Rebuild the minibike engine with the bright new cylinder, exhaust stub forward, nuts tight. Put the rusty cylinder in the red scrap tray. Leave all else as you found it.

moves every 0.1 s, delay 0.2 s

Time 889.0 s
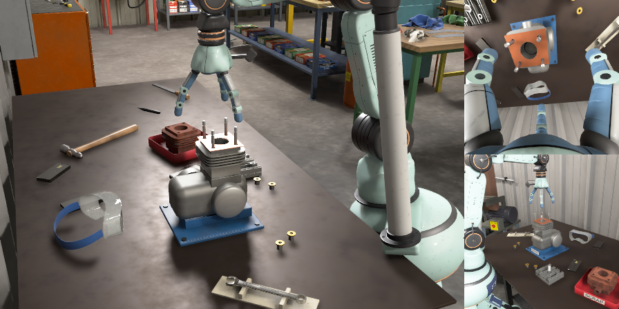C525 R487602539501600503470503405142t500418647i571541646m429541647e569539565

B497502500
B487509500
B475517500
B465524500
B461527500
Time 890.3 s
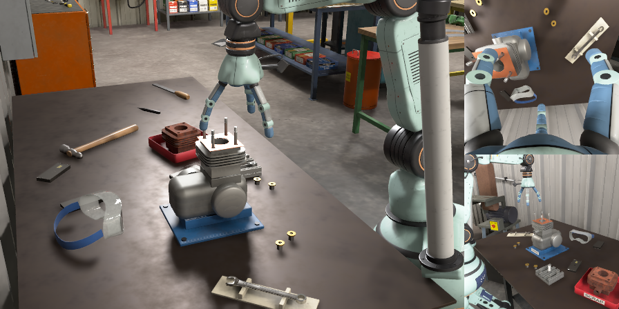C525 R502602518501600503470503405142t500418647i571541646m429541647e584539544

hold
hold
R500494500t500512500i489494501m510494500
R500488501
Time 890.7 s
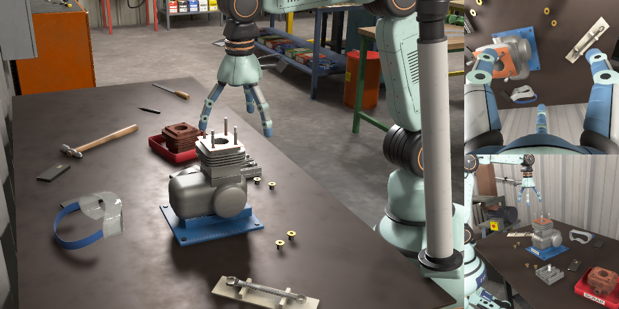C525 R502602518501600503470503405142t500418647i571541646m429541647e584539544

R500488509t500511499i490494500m509495499
R500492517t500507499i492495499m509495499
R500498522500499500500t500506500i492495500m509495500
R501503525t500505500i491494500m510494500
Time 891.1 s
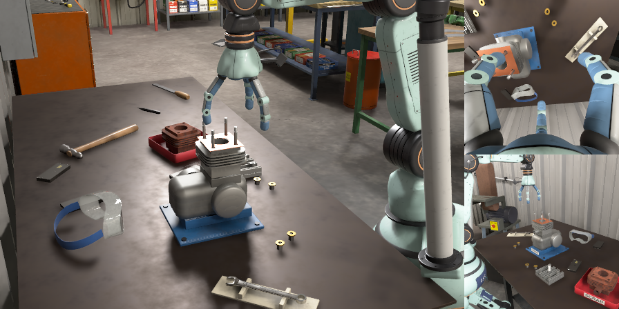C525 R502598519501600503470503405124t500430647i560535647m439535647e584539544

R501504526500499500500t500506500i490494500m511494500
R500504525500499500500t500507500i491495500m510494500
R500504525500499500500t500508500i490495500m510494500
R500505526t500508500i490494500m510494500
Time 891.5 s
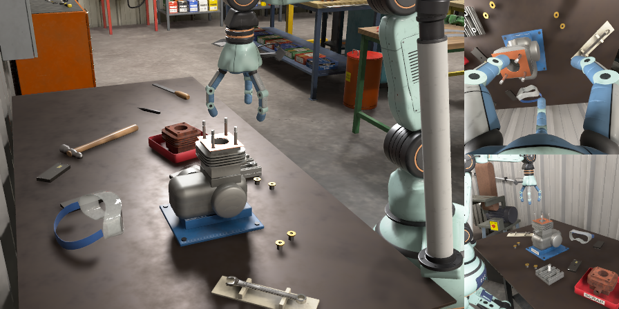C525 R502598531501600502471502404100t500438647i549528647m452528647e587538546

R500505526500499500500t500508500i490494500m510494500
R500504525t500508500i490494500m510494500
R500504525501499501500t500508500i489494500m510494500
R501505525t500511500i489494500m511494500
